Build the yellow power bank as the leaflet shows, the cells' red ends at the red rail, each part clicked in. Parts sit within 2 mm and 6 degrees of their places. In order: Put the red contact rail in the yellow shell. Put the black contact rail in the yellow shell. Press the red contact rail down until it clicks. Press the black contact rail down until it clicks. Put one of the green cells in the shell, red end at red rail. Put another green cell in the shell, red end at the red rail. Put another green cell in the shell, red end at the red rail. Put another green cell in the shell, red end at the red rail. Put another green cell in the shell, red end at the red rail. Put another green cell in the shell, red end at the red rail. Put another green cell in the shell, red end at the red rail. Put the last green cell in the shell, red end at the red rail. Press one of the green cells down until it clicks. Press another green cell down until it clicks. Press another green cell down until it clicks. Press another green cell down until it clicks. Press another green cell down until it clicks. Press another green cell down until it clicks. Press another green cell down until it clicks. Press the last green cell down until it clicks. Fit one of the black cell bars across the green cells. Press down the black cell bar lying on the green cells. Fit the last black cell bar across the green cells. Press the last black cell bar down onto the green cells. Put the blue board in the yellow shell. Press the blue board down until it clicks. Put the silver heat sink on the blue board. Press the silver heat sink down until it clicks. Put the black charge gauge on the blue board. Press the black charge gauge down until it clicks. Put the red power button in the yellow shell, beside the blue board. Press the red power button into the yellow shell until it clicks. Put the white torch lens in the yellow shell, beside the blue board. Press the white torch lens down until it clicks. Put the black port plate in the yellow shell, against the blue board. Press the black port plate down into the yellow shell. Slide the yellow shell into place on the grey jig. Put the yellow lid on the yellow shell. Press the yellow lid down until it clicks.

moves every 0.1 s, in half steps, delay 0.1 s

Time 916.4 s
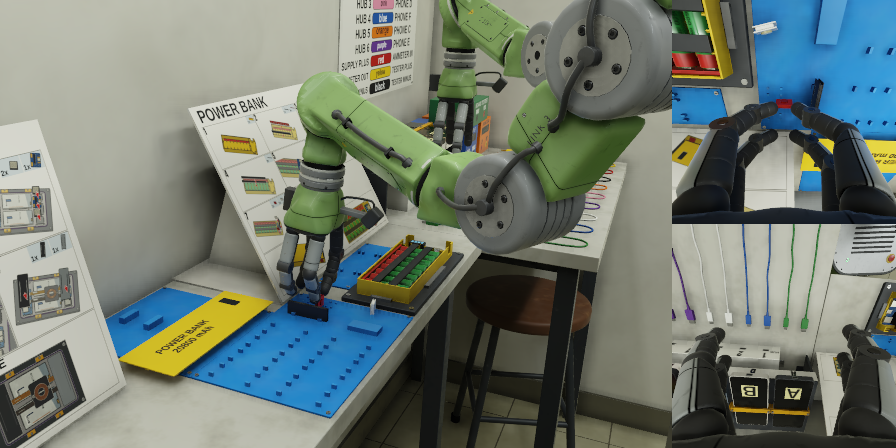C518 R551563586500600500470500405126t518426647i518574647m482574647r482425646e578513515 L488592478490599504462500408014t518515647i518485646m482485647r482515647e543540417

Lm500505500r500495500
Lm500506500r500495500
Lm500506500r500495500
Lm500506500r500495500
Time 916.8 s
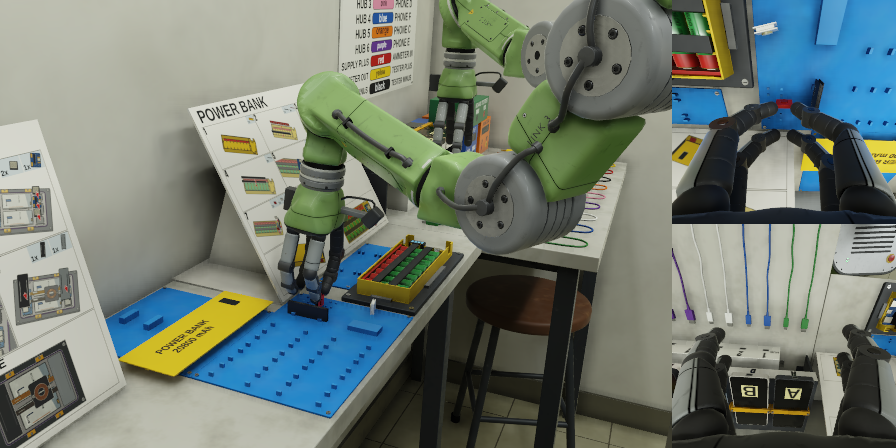C518 R551563586500600500470500405126t518426647i518574647m482574647r482425646e578513515 L488592478490599504462500408013t518514647i518485646m482489647r482511647e543540417

Lm500505500r500495500
Lt500496499i500504499m500504498r500496498
Lt500493497i500509497m500508495r500493496
hold
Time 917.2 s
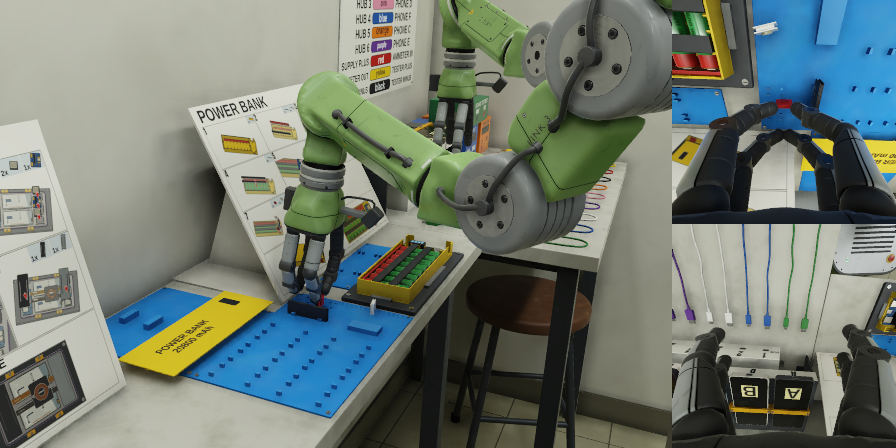C518 R551563586500600500470500405126t518426647i518574647m482574647r482425646e578513515 L488592478490599504462500408012t518514647i518485646m482494647r482507647e543540417

Lt500494498i500508497m500509496r500492496
Lt500495498i500508497m500510496r500490496
Lt500494498i500509496m500511495r500489495
Lt500493498i500511496m500512495r500488495
Lt500493497m500512494r500488494
L501496497
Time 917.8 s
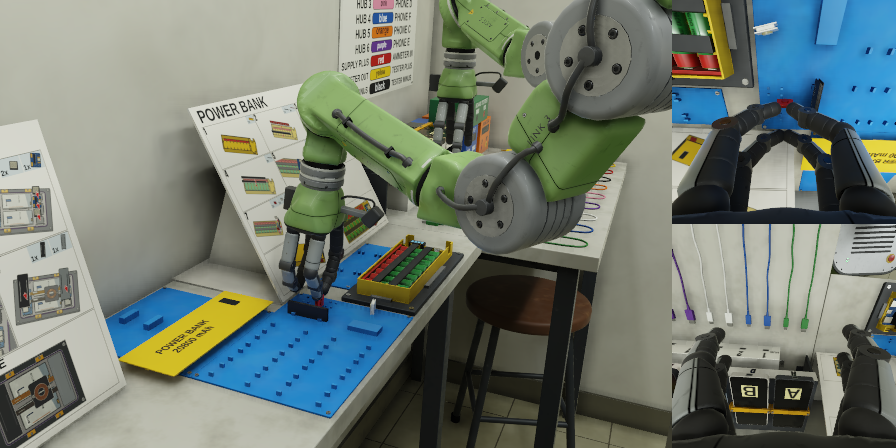C518 R551563586500600500470500405126t518426647i518574647m482574647r482425646e578513515 L488591478490599504462500408005t518510646i518489646m482495646r482506646e543540417

L501490497
L503474501
L512462506
L526456521
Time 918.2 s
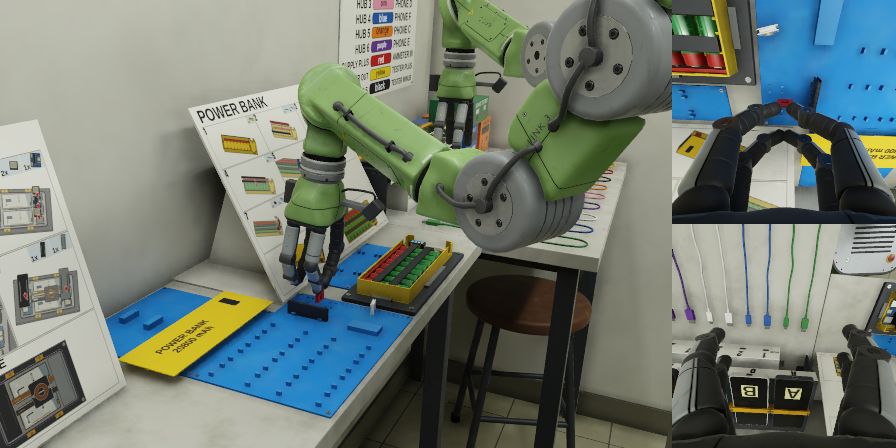C518 R551563586500600500470500405126t518426647i518574647m482574647r482425646e578513515 L489588478490599504462500408004t518510646i518489646m482495646r482506646e543540417

L543460538
L564472558
L580484574
L588492582
